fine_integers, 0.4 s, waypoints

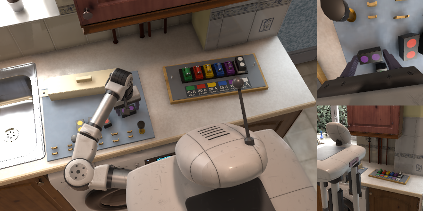R 655 123 35, 1 -1 -100, -9 100 -1, 70. Base. Camera -58 200 1252, 49 -14 -86, -30 -95 -1
65532,12269,3472,-1356,31332,-194,7041,0,0,0

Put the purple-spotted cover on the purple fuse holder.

65524,12310,3196,-1608,31320,-261,5641,0,0,0
